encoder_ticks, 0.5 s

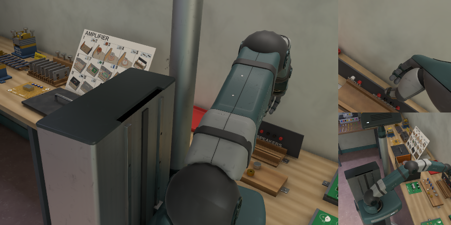R joints -90 59 61 22 15, 36 757 150, -15 3 -99, 20 98 0, 20, tips 15 29 124, 21 64 125, 4 65 125. Torso joints 649. Base. Camera 173 -394 722, -36 80 -48, 90 44 5
1023,2716,2743,2300,2217,20,15,29,124,21,64,125,4,65,125,649,0,0,2048

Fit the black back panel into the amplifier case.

1014,2758,2735,2267,2216,20,15,29,124,21,64,125,5,65,125,649,0,0,2048
